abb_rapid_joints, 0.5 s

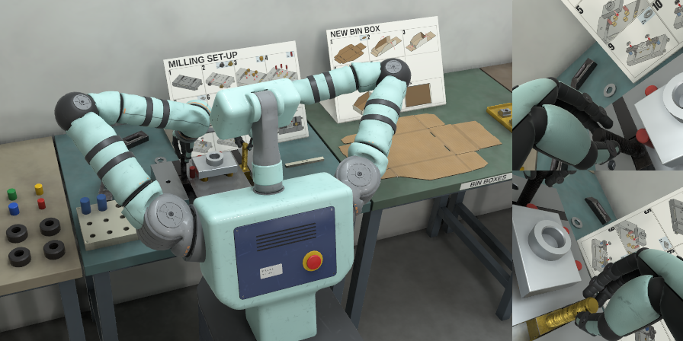R joints 138 73 -100 131 -114 61 -135, 471 -83 126, 0 -1 -100, 84 54 -1, 14, tips 13 25 104, 20 52 105, 5 52 105. L joints 140 62 -98 131 110 -96 140, 471 90 124, -1 -2 -100, -98 -21 1, 13, tips 13 -26 104, 20 -51 105, 5 -52 105. Torso joints 116. Base. Camera -892 449 1135, 74 -31 -60, -36 -93 4
T_ROB_R: MoveAbsJ [137.9,73.1,-100.3,131.4,-114.1,61.4,-134.8], vmax, fine, tool0;
T_ROB_R: g_MoveTo 14.0;
T_ROB_R: Set_thumb [12.7,25.4,104.2];
T_ROB_R: Set_index [19.9,51.9,105.1];
T_ROB_R: Set_middle [5.0,52.1,104.7];
T_ROB_L: MoveAbsJ [140.0,61.5,-98.0,130.7,110.3,-95.9,140.0], vmax, fine, tool0;
T_ROB_L: g_MoveTo 13.0;
T_ROB_L: Set_thumb [13.0,-26.1,104.2];
T_ROB_L: Set_index [20.0,-51.1,105.5];
T_ROB_L: Set_middle [5.3,-52.2,105.1];
Set_torso [115.6];
Set_base [0.0,0.0,0.0];

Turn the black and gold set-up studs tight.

T_ROB_R: MoveAbsJ [135.4,75.4,-99.0,129.5,-105.9,54.9,-149.5], vmax, fine, tool0;
T_ROB_R: g_MoveTo 0.0;
T_ROB_R: Set_thumb [13.6,32.4,102.3];
T_ROB_R: Set_index [19.2,47.5,103.6];
T_ROB_R: Set_middle [5.0,48.5,103.7];
T_ROB_L: MoveAbsJ [145.1,56.6,-102.8,128.0,116.9,-99.8,152.0], vmax, fine, tool0;
T_ROB_L: g_MoveTo 0.0;
T_ROB_L: Set_thumb [13.0,-35.6,101.6];
T_ROB_L: Set_index [19.0,-44.2,103.5];
T_ROB_L: Set_middle [5.4,-46.4,102.8];
Set_base [-0.2,0.0,0.0];
